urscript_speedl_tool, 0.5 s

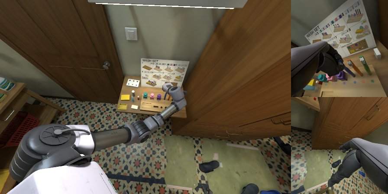R 311 773 -223, 0 100 0, 71 0 70, 96, tips 15 -12 123, 26 105 124, 5 106 125, -16 106 122, -40 102 103. L 189 682 448, 3 99 13, 20 12 -97, 1, tips 14 -38 123, 22 -59 126, 5 -48 123, -12 -43 56, -28 -40 51. Base. Head 45 60. Camera 856, 0 86 50, 100 0 0

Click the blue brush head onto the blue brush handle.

speedl(in_tool([0.000, 0.000, 0.000, 0.00, 0.00, 0.00]), a=5) # right
rq_move(0) # right
set_thumb([0.000, 0.000, 0.000]) # right
set_index([0.000, 0.000, 0.000]) # right
set_middle([0.000, 0.000, 0.000]) # right
set_ring([0.000, 0.000, 0.000]) # right
set_little([0.000, 0.000, 0.000]) # right
speedl(in_tool([0.002, -0.003, -0.009, 0.00, 0.00, 0.00]), a=5) # left
rq_move(255) # left
set_thumb([0.000, 0.000, 0.000]) # left
set_index([0.000, 0.000, 0.000]) # left
set_middle([0.000, 0.000, 0.000]) # left
set_ring([0.000, 0.000, 0.000]) # left
set_little([0.000, 0.000, 0.000]) # left
set_base([0.000, 0.000, 0.000])
set_head([0.00, 0.00])
